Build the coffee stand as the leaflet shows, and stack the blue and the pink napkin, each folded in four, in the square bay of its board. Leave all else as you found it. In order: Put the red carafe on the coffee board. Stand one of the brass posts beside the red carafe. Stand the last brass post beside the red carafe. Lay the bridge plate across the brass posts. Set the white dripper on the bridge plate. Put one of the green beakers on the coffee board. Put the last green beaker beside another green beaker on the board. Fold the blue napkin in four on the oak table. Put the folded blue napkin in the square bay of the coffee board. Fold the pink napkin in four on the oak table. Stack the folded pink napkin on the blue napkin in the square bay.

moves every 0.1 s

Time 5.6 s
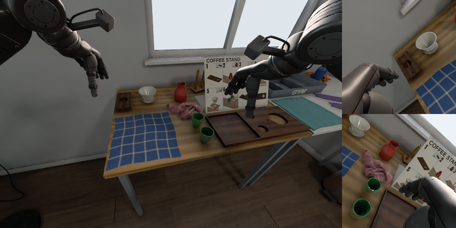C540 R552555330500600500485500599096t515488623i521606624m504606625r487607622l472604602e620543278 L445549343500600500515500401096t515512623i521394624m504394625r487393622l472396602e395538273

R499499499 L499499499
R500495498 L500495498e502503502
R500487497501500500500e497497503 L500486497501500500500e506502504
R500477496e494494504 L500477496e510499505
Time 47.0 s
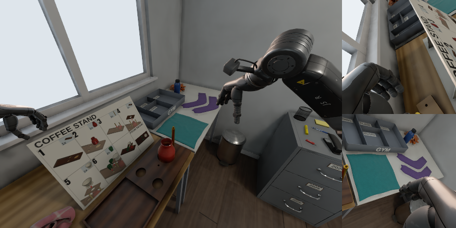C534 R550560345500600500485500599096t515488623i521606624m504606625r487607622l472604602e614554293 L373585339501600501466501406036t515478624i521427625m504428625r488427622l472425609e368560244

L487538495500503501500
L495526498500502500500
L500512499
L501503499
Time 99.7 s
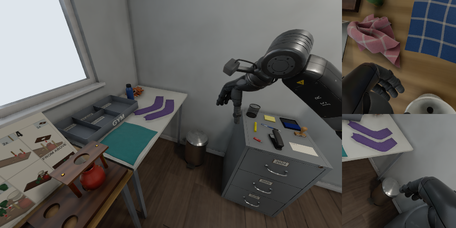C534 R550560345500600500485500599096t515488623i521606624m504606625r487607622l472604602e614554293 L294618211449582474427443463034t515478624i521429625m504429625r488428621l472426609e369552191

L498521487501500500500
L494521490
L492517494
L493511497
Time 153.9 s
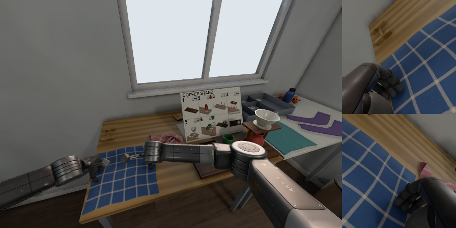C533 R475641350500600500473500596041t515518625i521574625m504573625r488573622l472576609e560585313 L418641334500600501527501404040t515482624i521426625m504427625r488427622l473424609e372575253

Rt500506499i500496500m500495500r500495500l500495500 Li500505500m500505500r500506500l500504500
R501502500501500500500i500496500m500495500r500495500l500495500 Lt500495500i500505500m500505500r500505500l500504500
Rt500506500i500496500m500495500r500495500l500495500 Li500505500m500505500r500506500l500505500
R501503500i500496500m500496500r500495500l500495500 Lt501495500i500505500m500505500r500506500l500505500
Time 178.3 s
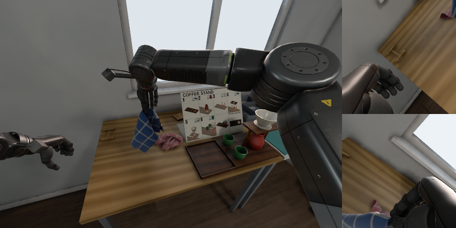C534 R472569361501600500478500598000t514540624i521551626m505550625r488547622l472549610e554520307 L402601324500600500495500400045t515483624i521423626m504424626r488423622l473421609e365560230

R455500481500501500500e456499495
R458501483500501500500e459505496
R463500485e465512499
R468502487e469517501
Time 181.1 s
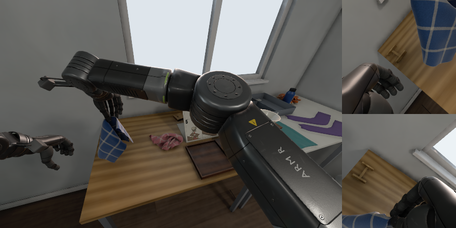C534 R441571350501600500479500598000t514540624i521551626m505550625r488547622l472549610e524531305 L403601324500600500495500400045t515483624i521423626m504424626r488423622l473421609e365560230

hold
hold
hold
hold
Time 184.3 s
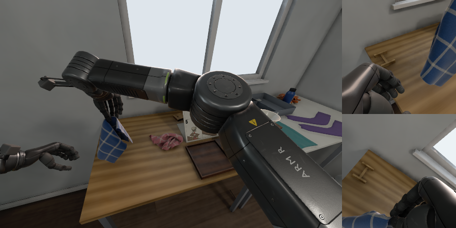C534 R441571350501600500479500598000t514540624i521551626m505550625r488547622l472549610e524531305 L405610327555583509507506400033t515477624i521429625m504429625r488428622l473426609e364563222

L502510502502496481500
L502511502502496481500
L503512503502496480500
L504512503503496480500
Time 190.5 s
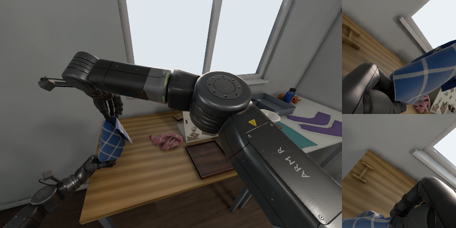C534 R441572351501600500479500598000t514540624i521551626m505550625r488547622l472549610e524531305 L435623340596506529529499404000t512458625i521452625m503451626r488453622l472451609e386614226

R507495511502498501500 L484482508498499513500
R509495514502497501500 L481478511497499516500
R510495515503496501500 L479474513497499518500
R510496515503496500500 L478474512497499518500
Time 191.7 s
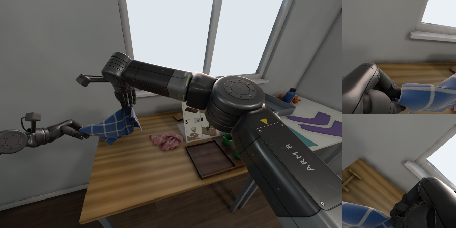C534 R451571369498599510465490593000t514540624i521551626m505550625r488547622l472549610e534535310 L410595355569567528531508405000t513456624i522451625m503451626r488453622l472451609e368572241

R506506515503496501500 L490468515497499517500
R505506516503495501500 L491467516497499517500
R502506516503495501500e499506501 L492468516497499517500
R500505515504495501500 L493469516497499517500
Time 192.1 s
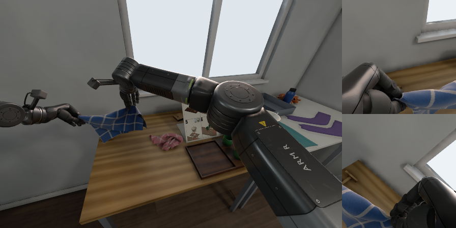C534 R453574376497599513459486590000t514540624i521551626m505550625r488547622l472549610e535537311 L405583361551582526530511405000t513456624i522451625m503451625r488453622l472451609e371567251

R499504512503496501500 L495474514498499515500
R499502509503497501500 L497479511499499512500
R500501505 L499488505
R500499500501499500500
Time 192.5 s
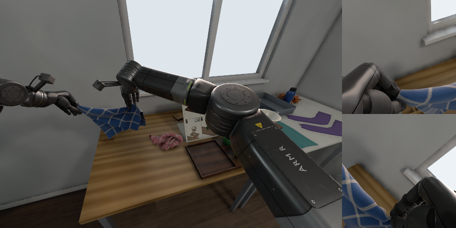C534 R452575380495598517456483588000t514540624i521551626m505550625r488547622l472549610e534539311 L402575366537590524529513405000t513456624i522450625m503451625r488453622l472451609e374562258

hold
hold
hold
hold
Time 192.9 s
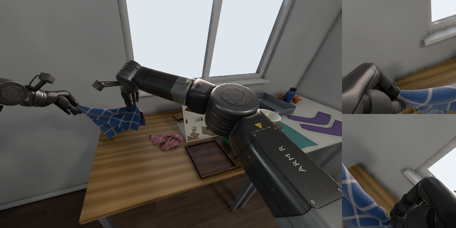C534 R451575380495598517455483588000t514540624i521551626m505550625r488547622l472549610e534539311 L402575366537590524529513405000t513456624i522450625m503451625r488453622l472451609e374562258

hold
R502499499
hold
R502498499
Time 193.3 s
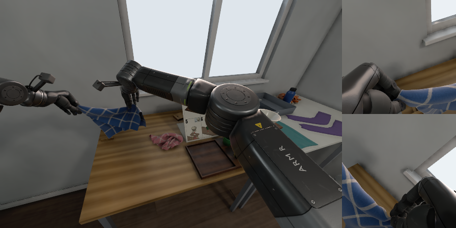C534 R452575380495598517455483588000t514540624i521551626m505550625r488547622l472549610e534539311 L402575366537590524529513405000t513456624i522450625m503451625r488453622l472451609e374562258

R502498499
hold
hold
hold
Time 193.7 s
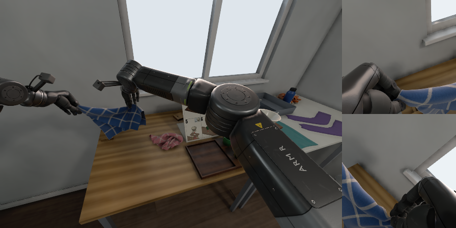C534 R452575380495598517455483588000t514540624i521551626m505550625r488547622l472549610e535539311 L402575366537590524529513405000t513456624i522450625m503451625r488453622l472451609e374562258

hold
hold
hold
hold
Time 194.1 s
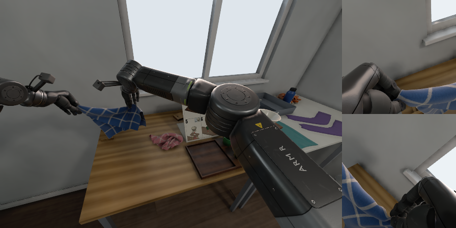C534 R452575380495598517455483588000t514540624i521551626m505550625r488547622l472549610e535539311 L402575366537590524529513405000t513456624i522450625m503451625r488453622l472451609e374562258

hold
hold
hold
R502505498500499500500 L502505499
R502512498500498500500 L502512498e498501496
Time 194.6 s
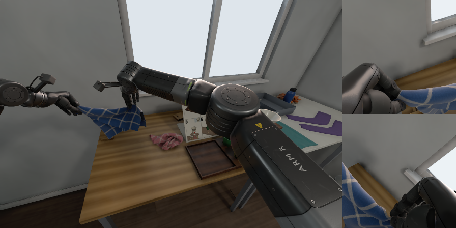C534 R452577380495598517454483587000t514540624i521551626m505550625r488547622l472549610e535539312 L403577366537590524529513405000t513456624i522450625m503451625r488453622l472451609e374562258

R502521497500497499500 L502520497e498505496
R503525496500496499500 L502524496e497508493
R504528493500496500500e510523507 L504528492
R506527490500497500500e515522506 L505527488500500501500
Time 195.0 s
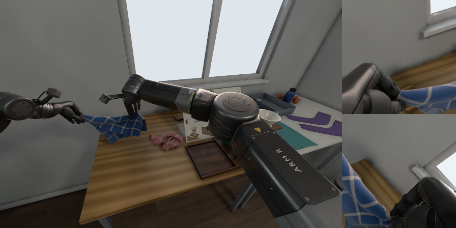C534 R453586379496599517450483585000t514540624i521551626m505550625r488547622l472549610e538545314 L403586365537590524529513405000t513456624i522450625m503451625r488453622l472451609e373565255

R508525483500497500500 L508524483
R510521478 L509521478
R512519474500499500500 L511518473
R512518471500499500500 L512518471
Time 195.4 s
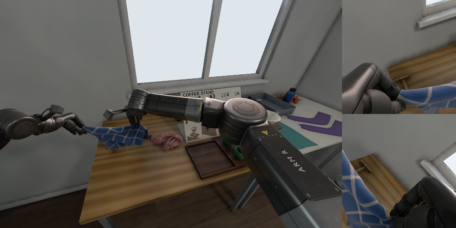C534 R456596371495598517448483584000t514540624i521550626m505550625r488547622l472549610e546550316 L406596357536590524529514405000t513456624i522450625m503451625r488453622l472451609e370568248

R513520470 L513520470
R513523471e516506502 L513522471
R513525470 L513524470
R513524470 L513525470
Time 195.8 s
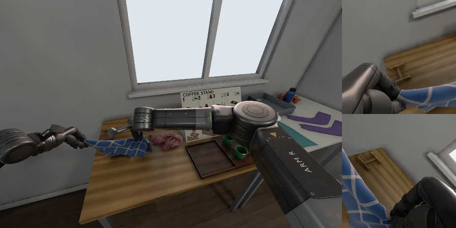C534 R460605360495598517447483583000t514540624i521550626m505550625r488547622l472549610e554552317 L411605345536590524529514405000t513456624i522450625m503451625r488453622l472451609e367569238

R514525470 L513525470
R513525470 L513524470
R513525470e510511500 L514524470
R513523471e508510500 L513522470
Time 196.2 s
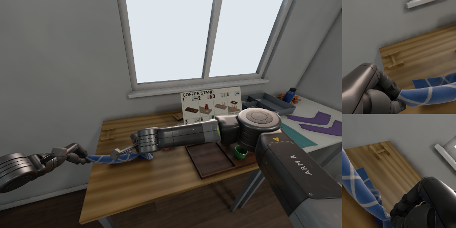C534 R466616347495598517448483583000t514540624i521550626m505550625r488547622l472549610e560558317 L416616332536590524529514405000t513456624i522450625m503451625r488453622l472451609e365570230

R512520471e507510499 L512520471
R512519470e506512499 L512518470
R511516471e505511499 L511516471
R511517471e505511500 L511517471
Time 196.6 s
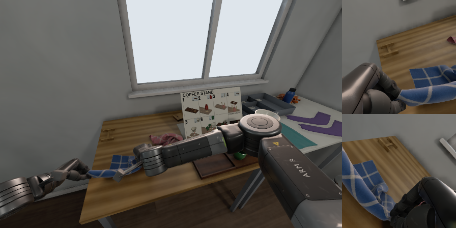C534 R470624335495598517447483583000t514540624i521550626m505550625r488547622l472549610e563562317 L420624321536590524529514405000t513456624i522450625m503451625r488453622l472451609e365569223

R511515472 L511515472
R511515473 L511515472
R510513477 L509512476
R507509482 L507509482
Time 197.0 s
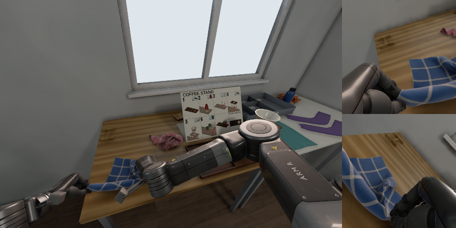C534 R474630325495598517448483583000t514540624i521550626m505550625r488547622l472549610e564567317 L424629310536590524529514405000t513456624i522450625m503451625r488453622l472451609e364568218

R504504489 L504504490
R502501496
L501499500
hold
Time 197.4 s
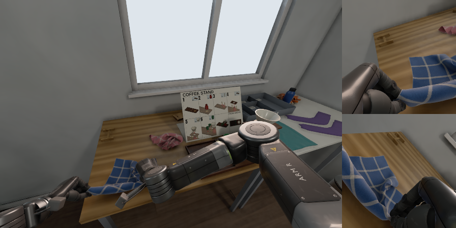C534 R475631324495599517448483583000t514540624i521550626m505550625r488547622l472549610e565568317 L425630309537590524529513405000t513456624i522450625m503451625r488453622l472451609e364567217

L501499500
hold
hold
R500499500
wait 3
Rt504526488i499485493m500495497r500502500l500502500
Rt502509495i500499498m499505499r499510501l498509501
Rt501490500i501514500m500513500r499519500l499521501
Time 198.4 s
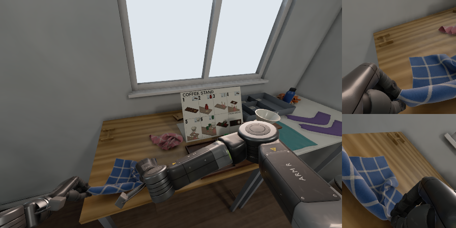C534 R474631324495599516447483583000t513540624i520552626m504551624r487551622l472552610e564568317 L425630309537590524529513405000t513456624i522450625m503451625r488453622l472451609e364568217

Rt502483501i501518500m500516501r500520500l500522500
Rt501480502i501517500m500513501l502514499
Rt500489501i500509500m500509501
Rt500497500m500505500l501501499
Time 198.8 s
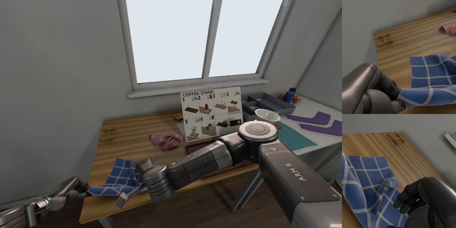C534 R474631324495599516447483583031t515523625i521570625m504568625r487570622l472573610e564568317 L425630309537590524529513405000t513456624i522450625m503451625r488453622l472451609e364568217

hold
hold
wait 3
R501498499
hold
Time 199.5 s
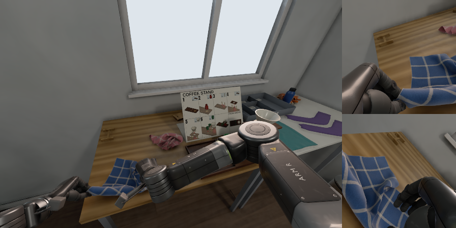C534 R474631324495599516447483583033t515523625i521571625m504571625r487570622l472573609e564568317 L425630309537590524529513405000t513456624i522450625m503451625r488453622l472451609e364568217

R501495500500499500500
R501489500500496499500
R498482502499492499500e505481501
R494477505498486498500
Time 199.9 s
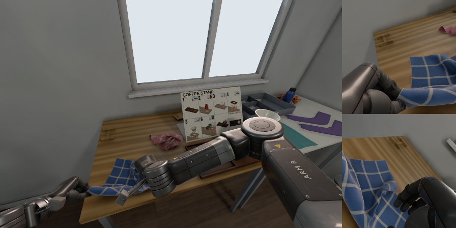C534 R474626324495599515441485579033t515523625i521571625m504571625r487570622l472573609e566565317 L425630309537590524529514405000t513456624i522450625m503451625r488453622l472451609e364568217

R489480510498483498500
R483487514498481498500
R479494516498480498500
R477496517497480498500
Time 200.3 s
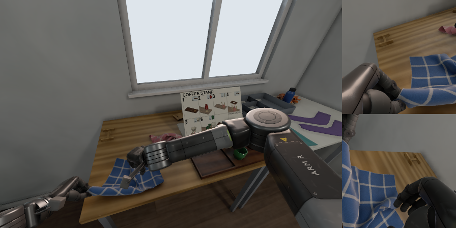C534 R466622330495599511421490561033t515523625i521571625m504571625r487570622l472573609e565557317 L425631309537590524529513405000t513456624i522450625m503451625r488453622l472451609e364568217

R477496518497481498500e482485501
R476496519498481498500e477486501 L501499499
R475497520498480498500e474491500
R475500520498480498500
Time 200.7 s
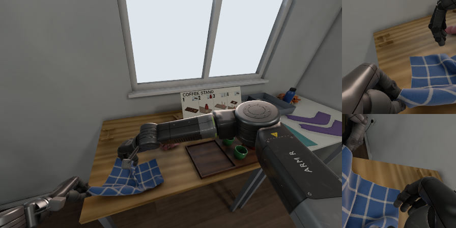C534 R456621338497600506407495538033t515523625i521571625m504571625r487570622l472573609e557553317 L425631309537590524529514405000t513456624i522450625m503451625r488453622l472451609e364568218

R474503520498480498500
R475508519498481498500
R475511519498481499500
R475513519499481499500
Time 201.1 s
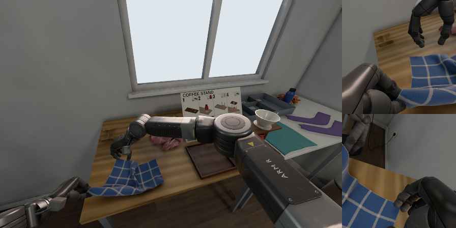C533 R445625346499600502401498512033t515523625i521571625m504571625r487570622l472573609e544562316 L425631309537590524529513405000t513456624i522450625m503451625r488453622l472451609e364568218

R476515518499482499500e448536485
R479513516499485498500e444526479
R486511511499490499500
R493505506501495500500
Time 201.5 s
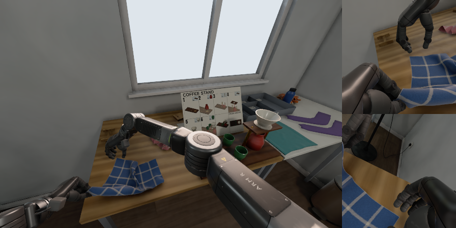C534 R438630351500600499400500494033t515523625i521571625m504571625r487571622l472573609e524572309 L425631309537590524529513405000t513456624i522450625m503451625r488453622l472451609e365568217

hold
R502498500501500500500
R503498500
hold
hold
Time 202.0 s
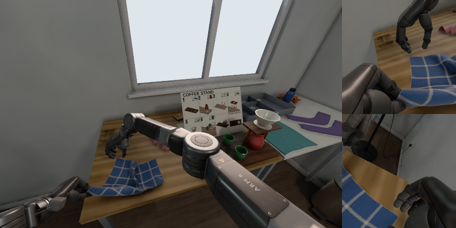C534 R437630351500600500400500493033t515523625i521571625m504571625r487571622l472573609e522572308 L425631309537590524529513405000t513456624i522450625m503451625r488453622l472451609e365568217

R501499499
R501504499
R501511498
R501517498
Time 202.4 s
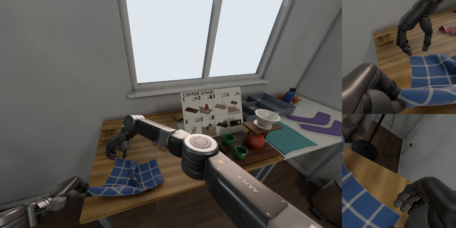C534 R437632351500600500400500493033t515523625i521571625m504571625r487571622l472573609e521574308 L425631309537590524529513405000t513456624i522450625m503451625r488453622l472451609e365568217

R501519499
R501518499
R501514498
R501508499
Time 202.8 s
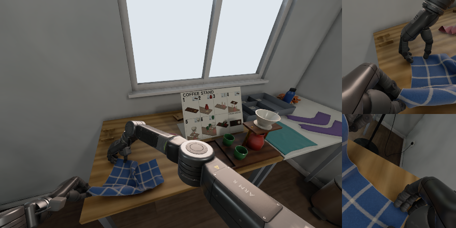C534 R437640351500600500400500493032t515523625i521571625m504571625r487570622l472573609e519578306 L425631309537590524529513405000t513456624i522450625m503451625r488453622l472451609e365568217

R501504499
R502503499
hold
hold
Rt500506500i500495500m500496500r500494499l500496500
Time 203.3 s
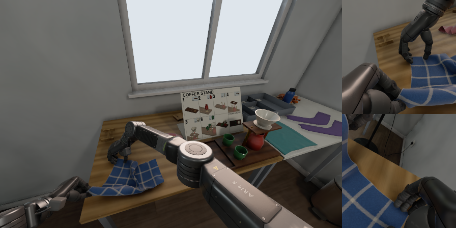C533 R437640351500600500400500494033t515523625i521571625m504571625r487571622l472573609e518578306 L425631309537590524529514405000t513456624i522450625m503451625r488453622l472451609e364568218

R501502499m500495500l500495500
Rt500507500i500495500m500495500r500494500l500495500
R501502499t500506500i500495500m500495500r500495500l500495500
Rt500506499i500495500m500495500r500495500l500495500
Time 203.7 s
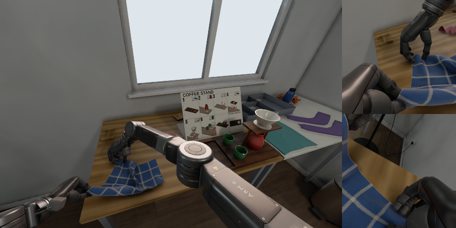C534 R437640351500600500400500494021t515528625i521564626m504564625r487562622l472566609e518578305 L425631309537590524529513405000t513456624i522450625m503451625r488453622l472451609e364568218

Rt500507499i500495500m500495500r500495500l500495500
Ri500494500m500495500r500495500l500495500
R502501499t500504500i500495500m500495500r500495500l500495500
Rt500504500i500494500m500495500r500495500l500495500
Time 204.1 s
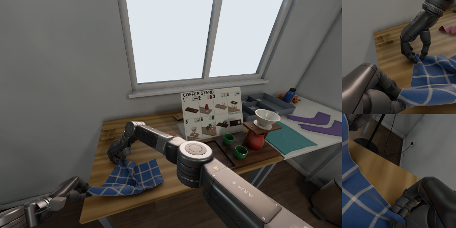C534 R437640351500600500400500493008t515534624i521558626m504558625r487556622l472559609e518578305 L425631309537590524529513405000t513456624i522450625m503451625r488453622l472451609e365568218

R503502500t500504500i500494500m500495500r500495500l500495500
Rt500505500i500494500m500495500r500495500l500495500
R502502499t500505500i500494499m500495500r500494500l500495500
Rt500505500i500494499m500495500r500495500l501495500
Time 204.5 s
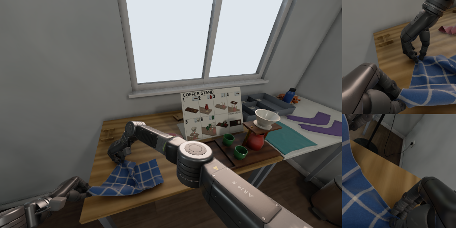C534 R437640351500600500400500494000t515537625i521553626m504552626r487549622l472553609e518578306 L425631309537590524529514405000t513456624i522450625m503451625r488453622l472451609e365568218

Rt500504499i500494498m500494499l501495500
Rt500507498i500495499m500498499
Rt501519493i499489496m500495497
Rt503529488i498484493m501493496
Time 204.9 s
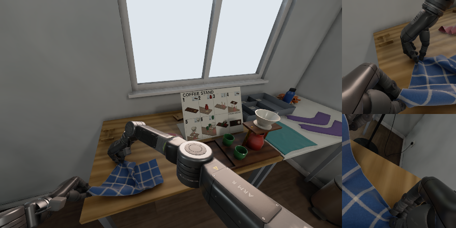C534 R437640351500600500400500493000t515538625i521552626m504551626r487547622l473549609e518578306 L425631309537590524529514405000t513456624i522450625m503451625r488453622l472451609e364568218

Rt503532485i498482492m501491495
hold
hold
hold
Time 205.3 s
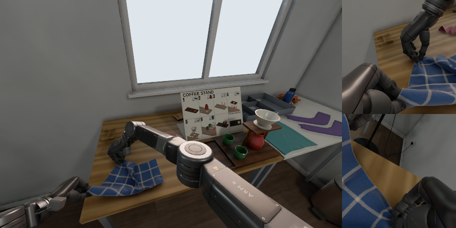C534 R437640351500600500400500494000t515538625i519552626m504551625r487547622l473549609e518578305 L425631309537590524529513405000t513456624i522450625m503451625r488453622l472451609e364568218

hold
hold
hold
hold
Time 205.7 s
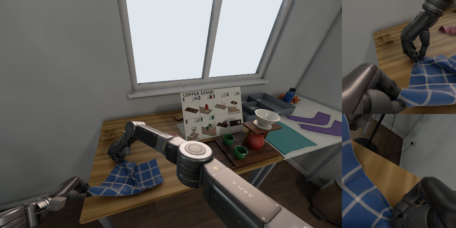C534 R437640351500600500400500494000t515538625i519552626m504551625r487547622l473549609e518578305 L425631309537590524529513405000t513456624i522450625m503451625r488453622l472451609e364568218

hold
R504494499500503500500 L499493505
R508486500501506500500 L496486510
R511475500502510502500 L494477516
